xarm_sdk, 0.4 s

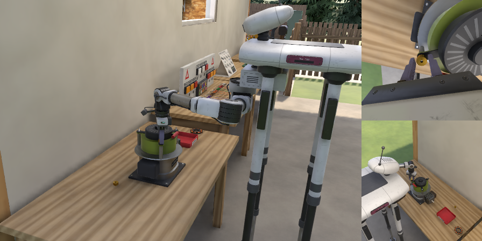R 565 235 234, 1 0 -100, 47 -88 0, 33. Base. Camera -17 1576 850, 32 -89 -33, -94 -35 3
arm.set_servo_cartesian([564.8, 235.2, 234.2, 180.0, -0.4, 28.1])
arm.set_gripper_position(256)
base.move(0.0, 0.0, 0.0)

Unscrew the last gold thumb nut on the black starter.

arm.set_servo_cartesian([565.0, 235.2, 234.2, 180.5, -0.2, -27.5])
